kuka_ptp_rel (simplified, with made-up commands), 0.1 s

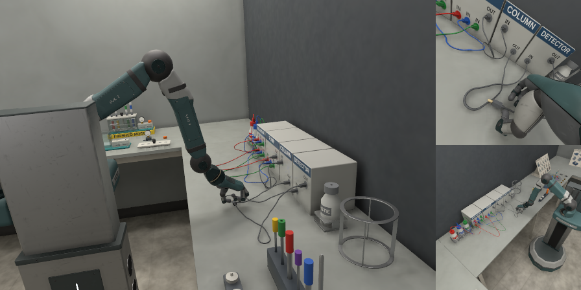R joints 83 51 118 -27 16, 149 -507 16, 17 -2 -98, -10 -100 0, 14, tips 17 27 107, 17 68 108, 6 43 74. Torso joints 690. Base. Camera -886 -325 588, 95 -12 -30, -15 -98 -8

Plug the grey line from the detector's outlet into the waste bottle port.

PTP_REL {A1 -0.56, A2 0.85, A3 -0.71, A4 -0.07, A5 -0.03}
GRIP(14.7)
